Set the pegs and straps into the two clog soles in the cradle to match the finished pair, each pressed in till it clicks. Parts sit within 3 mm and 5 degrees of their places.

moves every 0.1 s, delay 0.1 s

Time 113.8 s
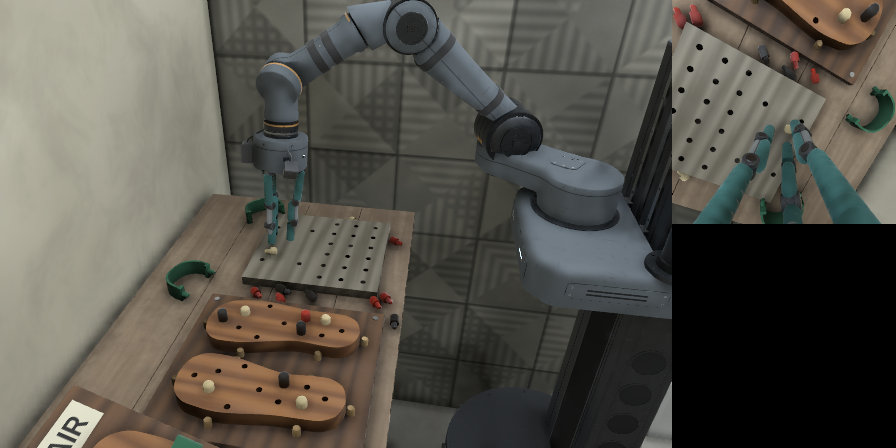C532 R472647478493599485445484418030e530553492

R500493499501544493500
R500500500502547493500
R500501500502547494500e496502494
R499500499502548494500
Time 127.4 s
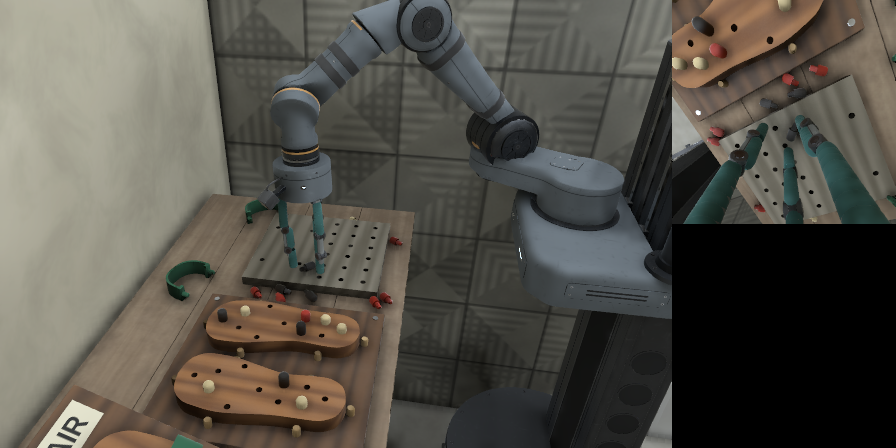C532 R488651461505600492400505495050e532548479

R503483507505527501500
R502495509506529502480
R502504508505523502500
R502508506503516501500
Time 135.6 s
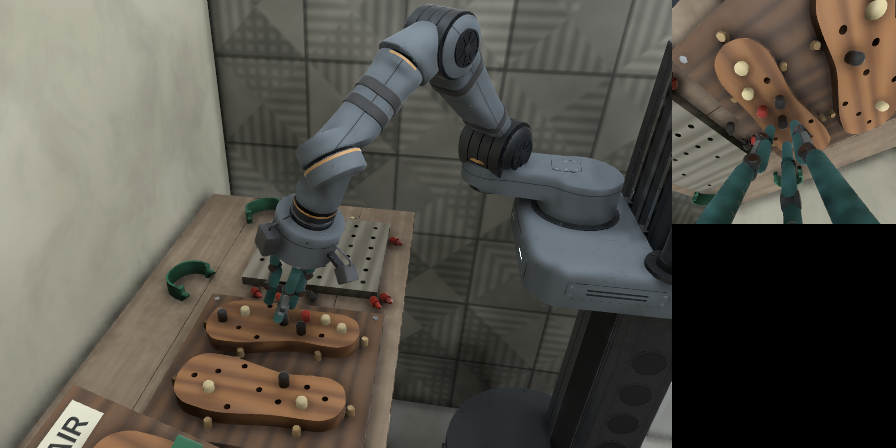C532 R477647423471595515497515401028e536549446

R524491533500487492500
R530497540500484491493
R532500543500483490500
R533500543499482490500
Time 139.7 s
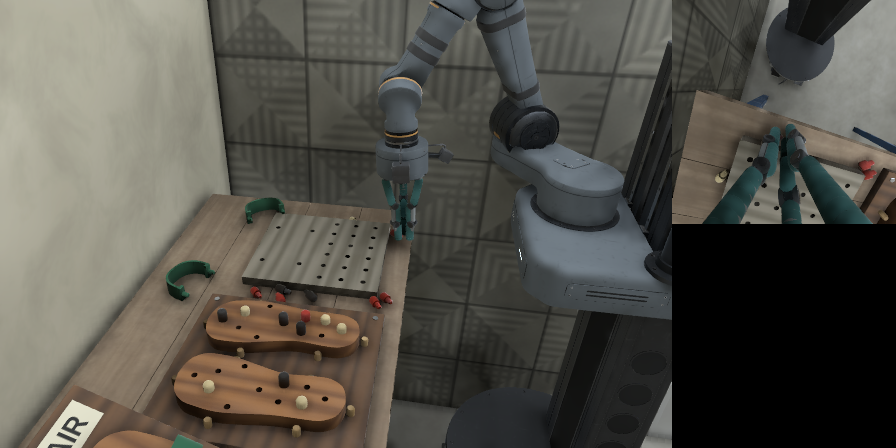C532 R535656489508599494578490439011e565536498

hold
hold
R489498493500502500500
R478495486500504500500
R466493478500506500500
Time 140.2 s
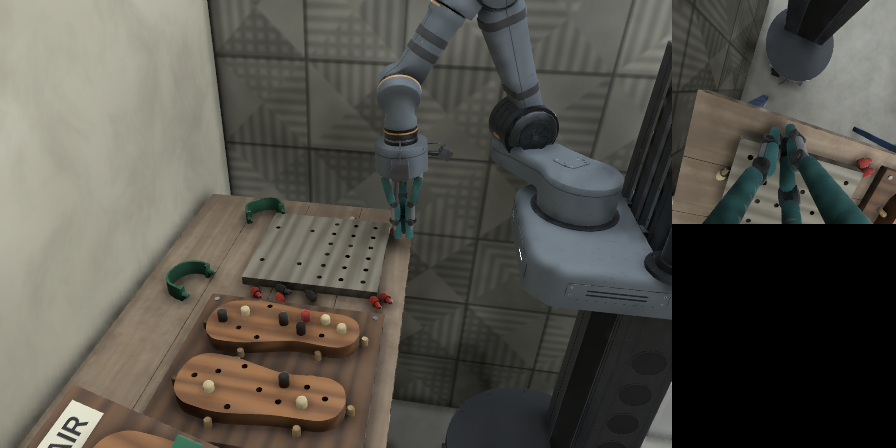C532 R535655489508599494578490438011e565536498

R458493473500508500500
R455495470500509500500
R453498469500509501500
R452499469500509501500
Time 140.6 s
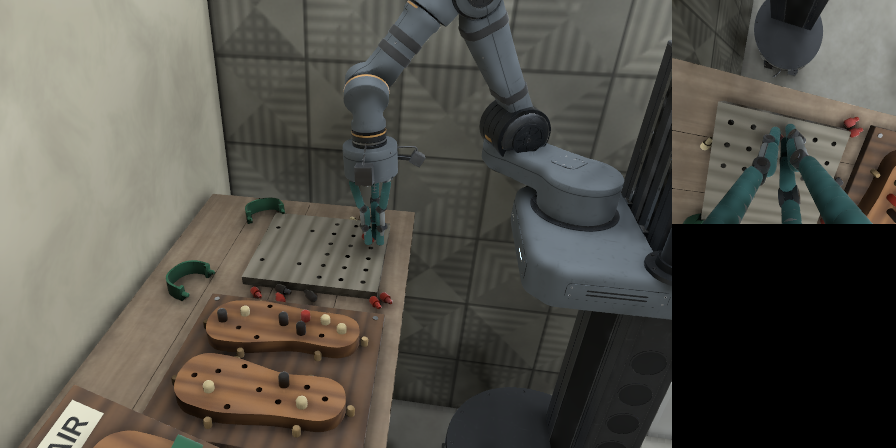C532 R517652478508599493570489430011e553539491

R453500470500509501500
R456501471500509501500
R462503475500508501500
R475509484500505501500
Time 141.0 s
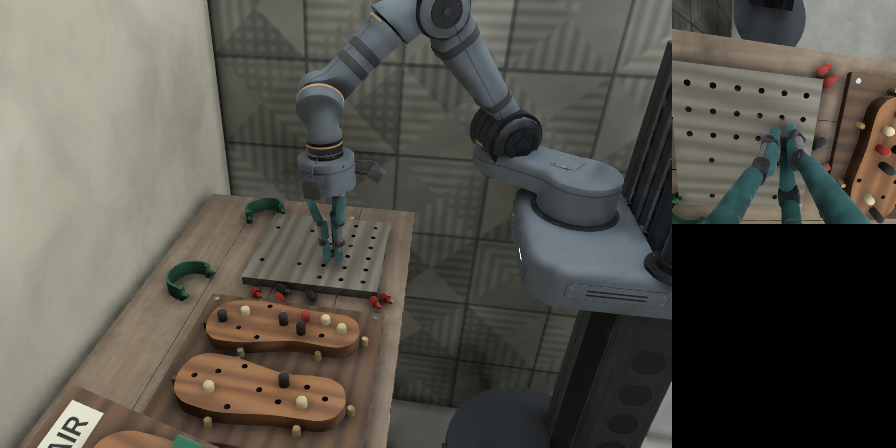C532 R499652466507599492561490422011e538545482

R488515493
R496511499
R500503500499500501510
R501500500
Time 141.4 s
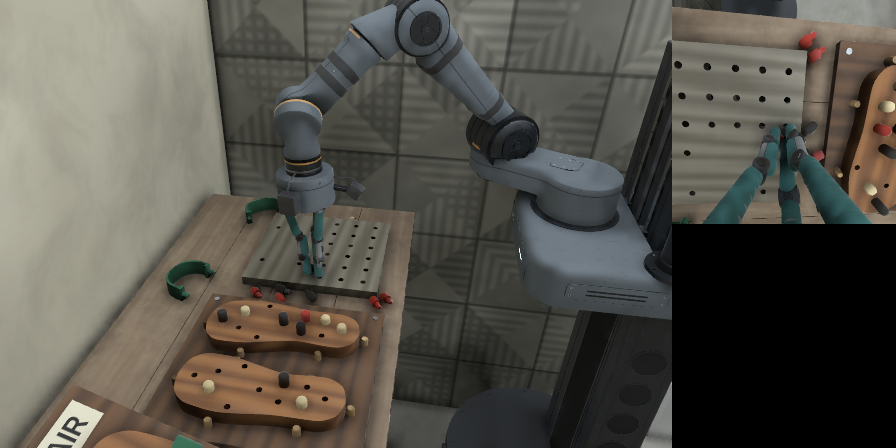C532 R489657460507599492556490418011e531550478

hold
hold
R500498500
R500490500
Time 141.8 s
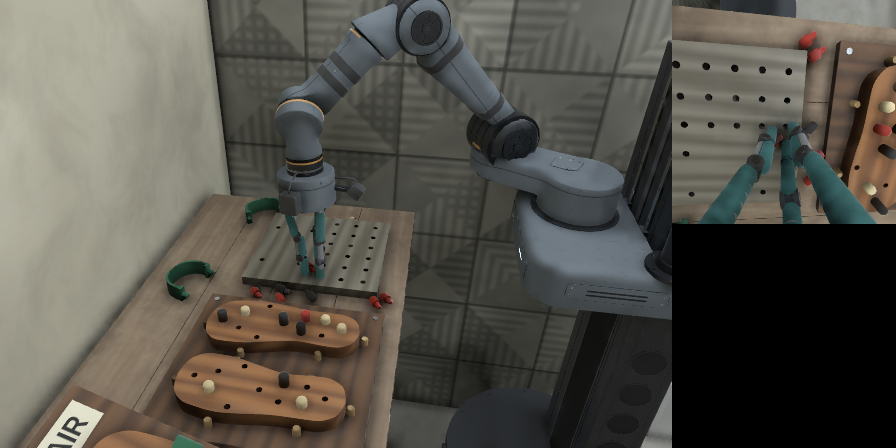C532 R489657460506599491556490418021e532550478

R499480501501503500500
R498471503502514500500
R497469505504526500509
R495480507505538500500
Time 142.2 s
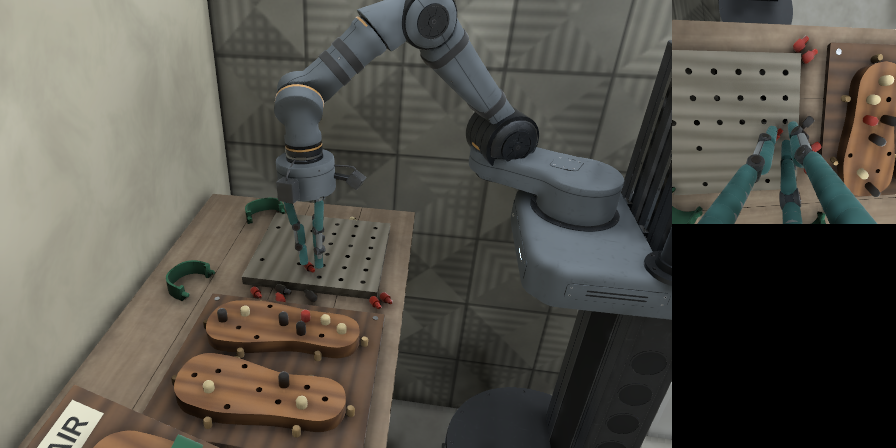C532 R489649461505600492549491413021e535546479

R494494508505545500500
R494502509505545500500
R494504509504540501500
R495507507503531501500e497504502
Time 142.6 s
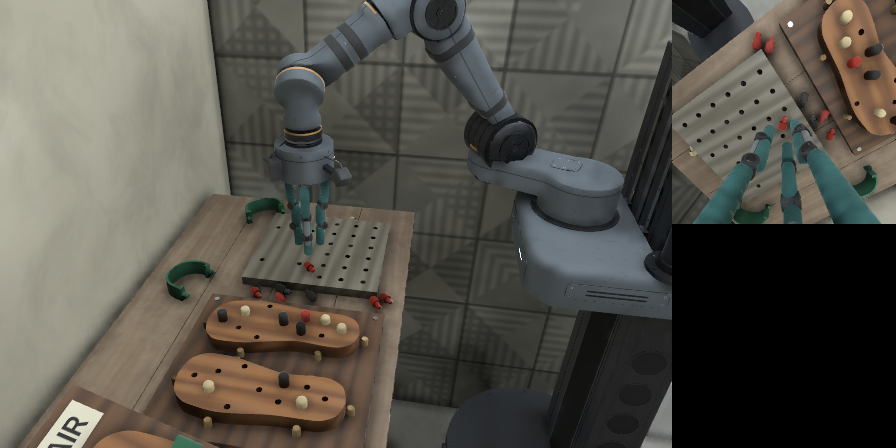C532 R487644464501600498489498401030e537544478

R496510506502521501500
R497508504501510501500
R499503501
hold
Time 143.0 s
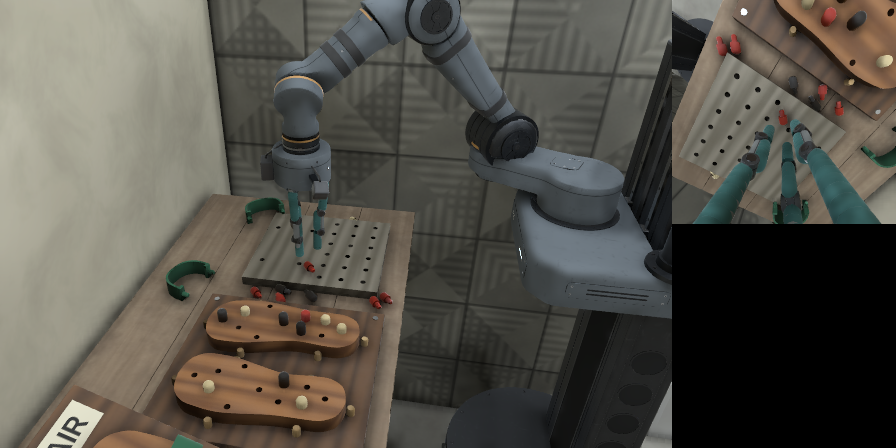C532 R485647467500600501457500410030e535545479

R500499500500500500500
hold
hold
hold
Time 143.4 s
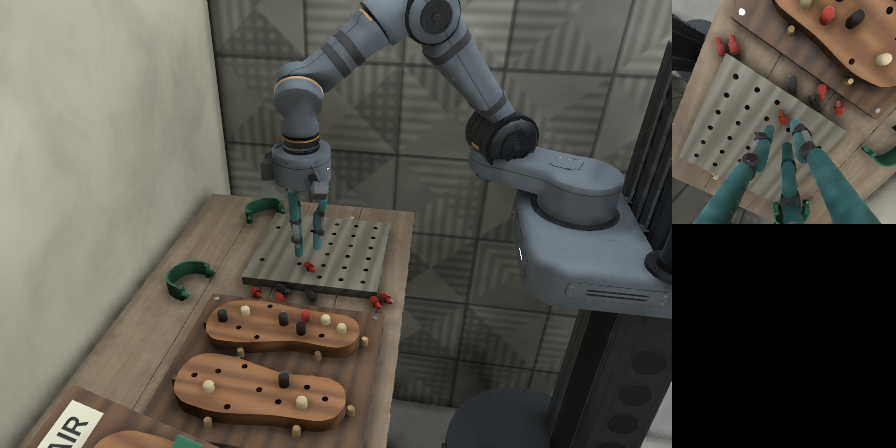C532 R485647467500600501457500410030e535545479

hold
R500511500
R499522500
R499523500
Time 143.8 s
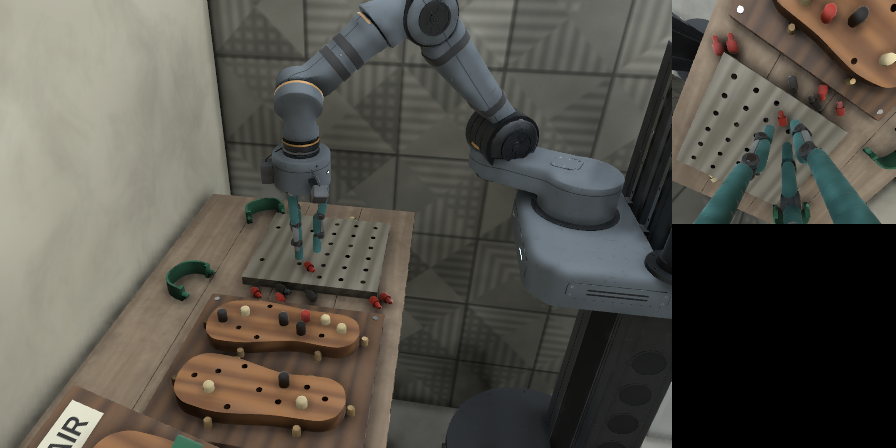C532 R485650467500600501457501410030e535546479

R500517501
R501510501
R500503500500501501487
hold
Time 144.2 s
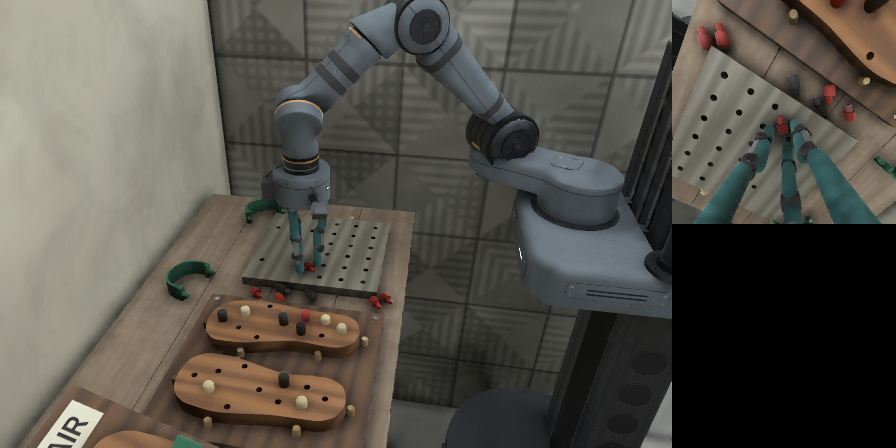C532 R485657467500600501457501410030e531549478

R500499500500500500500
hold
R500500500
hold
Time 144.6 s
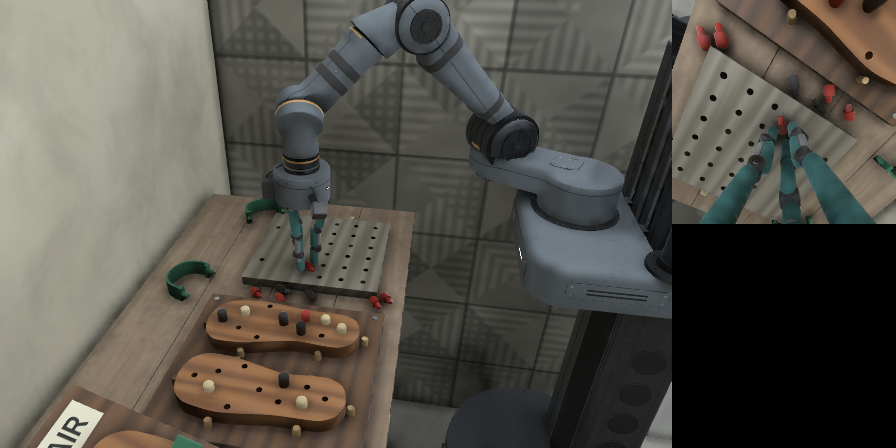C532 R485657467500600501456500410020e532549478

R500498500
R500489499500501500500
R500479495502505499500
R499476483509516498500
R497479470516527497500
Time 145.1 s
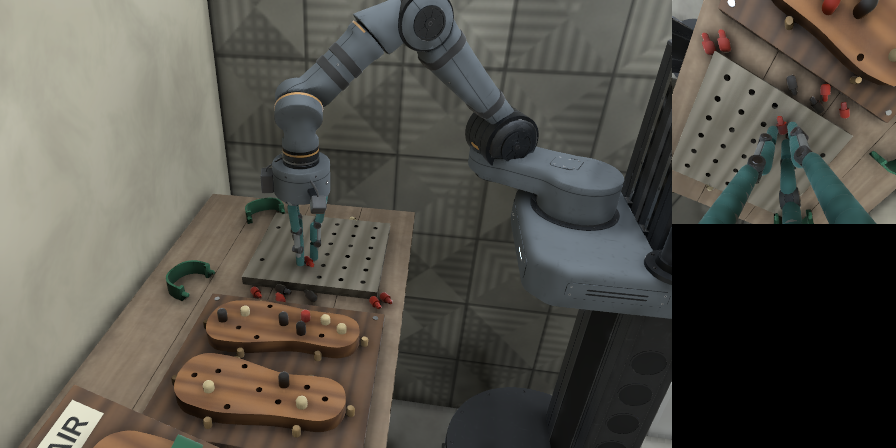C532 R485653467500600501455501411019e533547477

R495488462520533499500
R496497460523536501500
R497501462524536504500
R497503463523533506500
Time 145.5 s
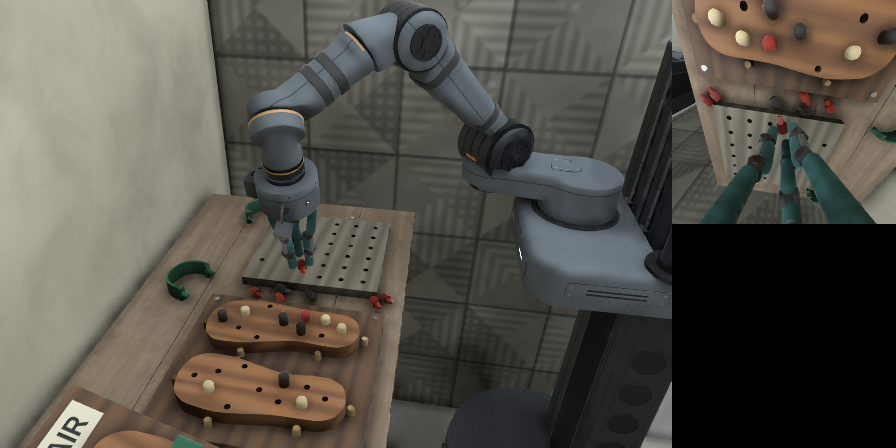C532 R483646452508596526420522444019e526552456

R498509471518524506500
R499516481513516504500
R499517492507508503500
R499515496
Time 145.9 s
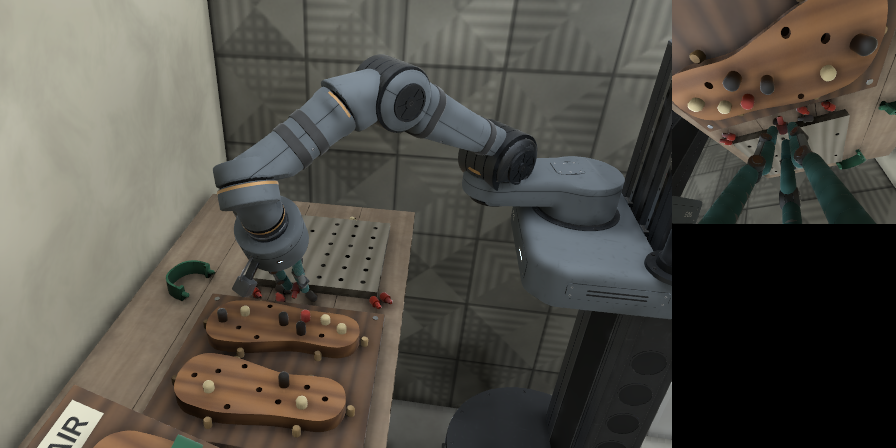C532 R482649440515588545405525482019e518566434

R499507497
R498500495
R498497495496500501500
R499495497492500502500
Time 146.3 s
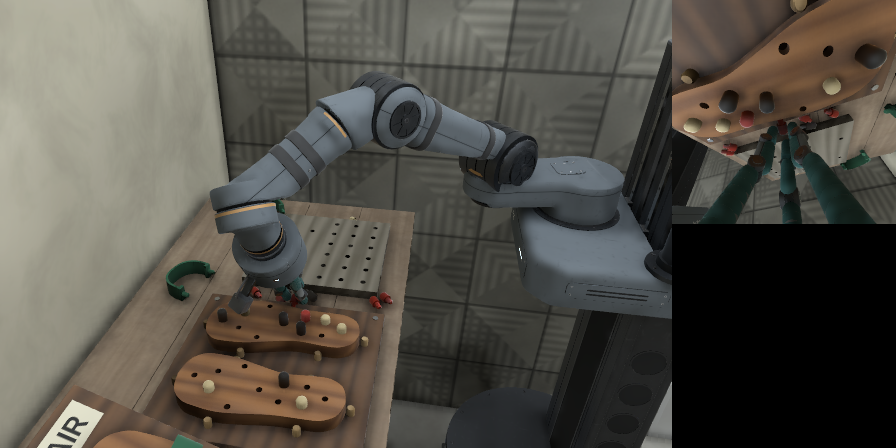C532 R482653438516586548404524488019e517569431

R498494497486499505500
R498495496483500506500
R499496496484500505500
R499496496487500504500
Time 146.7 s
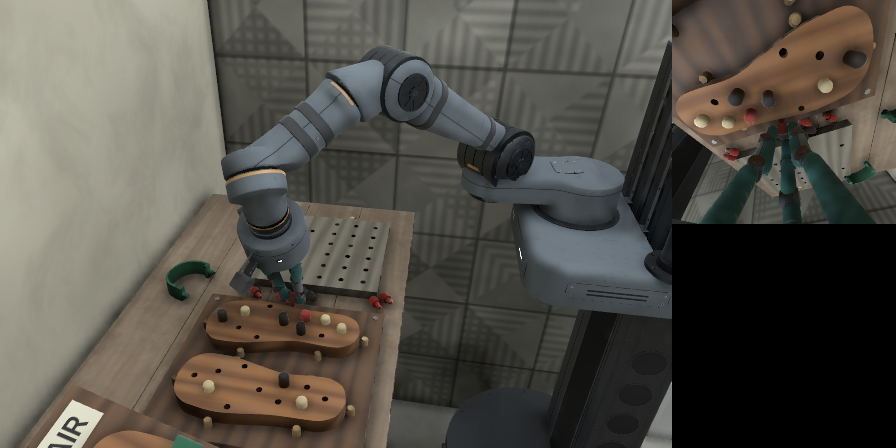C532 R481651436510594532403516484020e521561441

R500492497492500502500
R501487498
R502486492500496500500
R503486482500490500500
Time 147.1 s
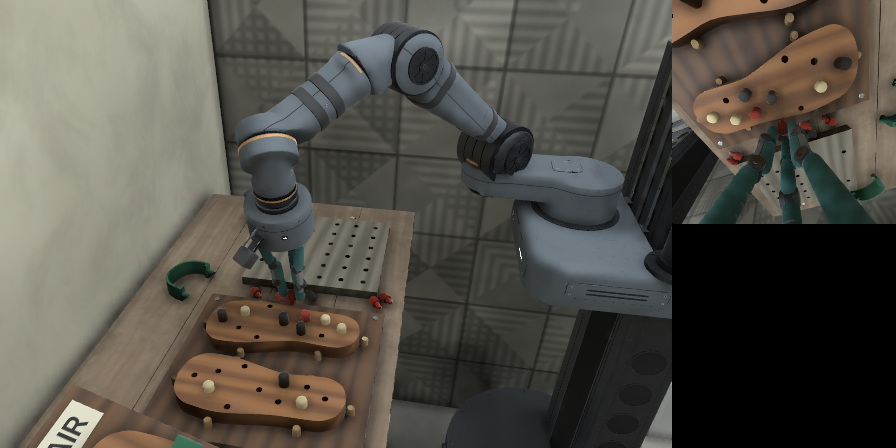C532 R481648435506598520402510482019e524555448

R505485469501482501500
R507485459502477501500
R509488452503473501500
R508493451503471501500
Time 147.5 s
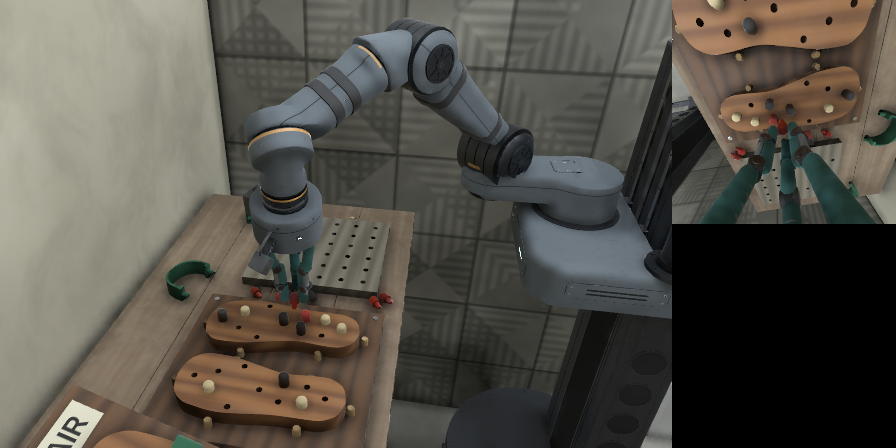C532 R483641423500598521409509459019e529553440

R508500451504471501500
R508506452504474501500
R507512456503479501500
R505514464503484501500
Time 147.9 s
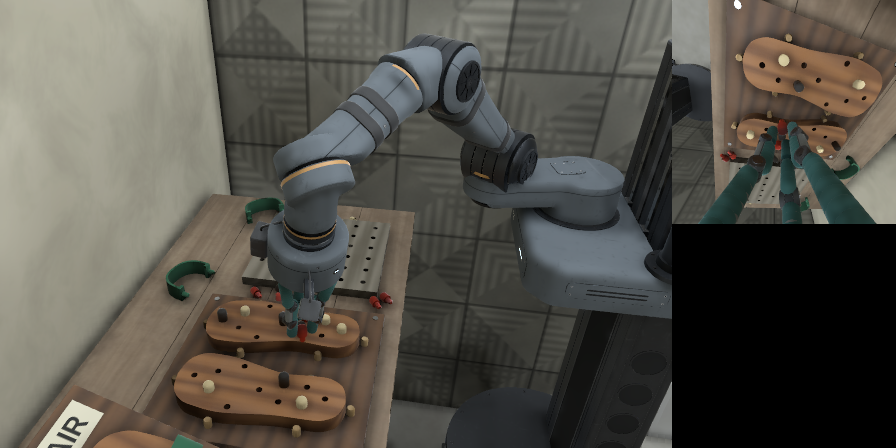C532 R486640402489596525434512426019e534555425

R504513475502490500500
R503510484501495500500
R501505492
hold
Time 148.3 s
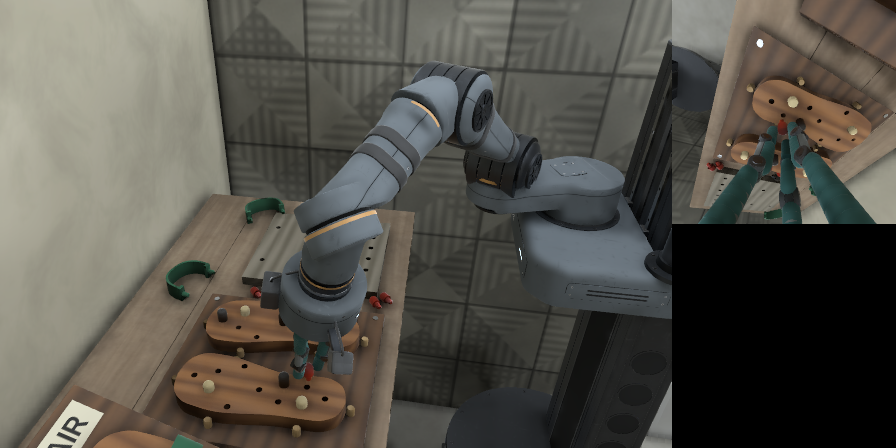C532 R488646389484595526448515416019e535560415

R500500500499500500500
hold
hold
R499503501499500499495e497505504
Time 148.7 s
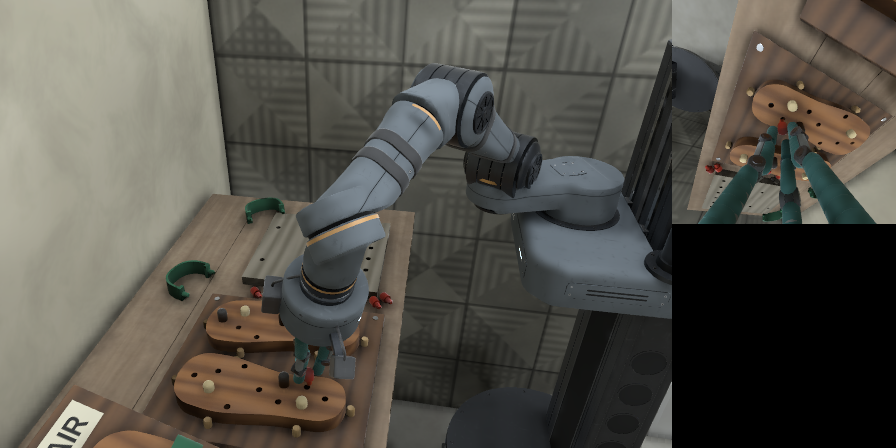C532 R488646389484595526448514416019e535561414

R498506501498500498500
R498507502
R498505502
R500504501
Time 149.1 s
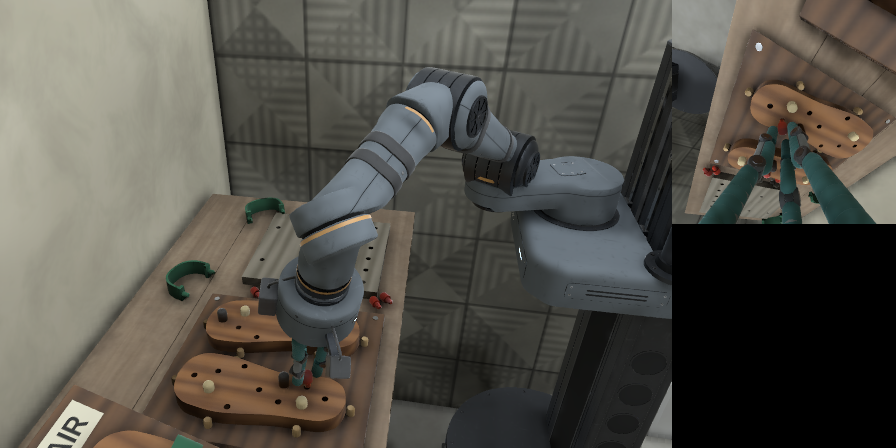C532 R488648389486596524448513416019e534562416

R500504500
hold
hold
hold
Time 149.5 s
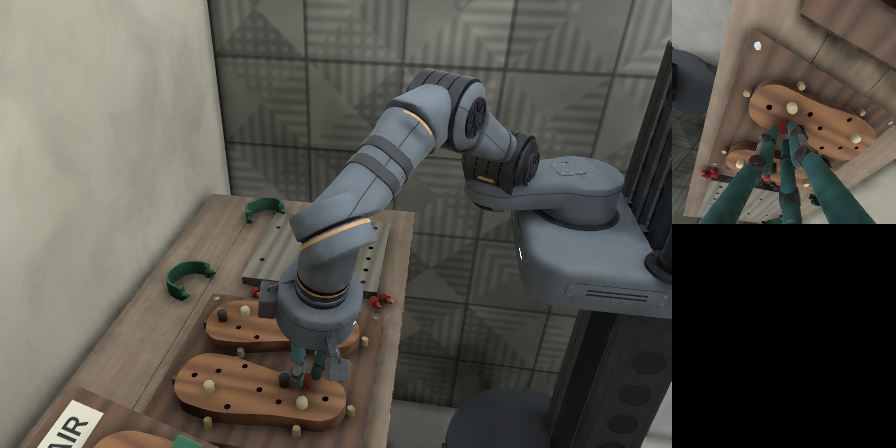C532 R487650389486596524448513416019e534563416

R501504500500500500492
R501508500
R500510500
R500510500
R500508500
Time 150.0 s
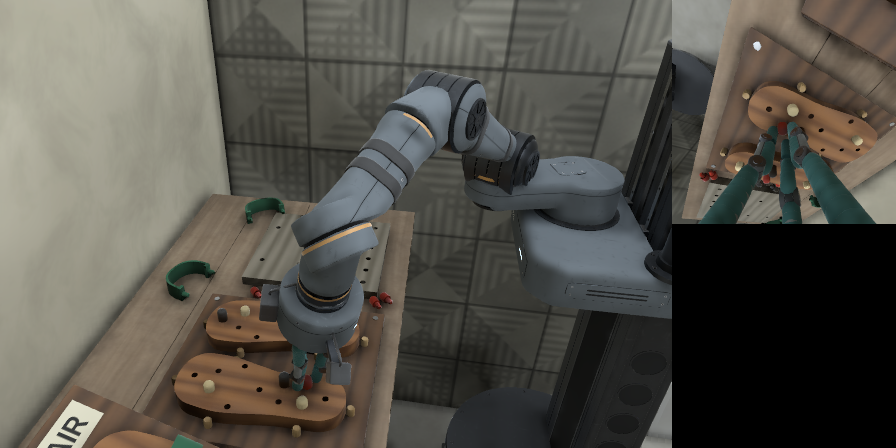C532 R488651389485596524448513415019e533563416

hold
hold
R500503500
R500501501500500500510
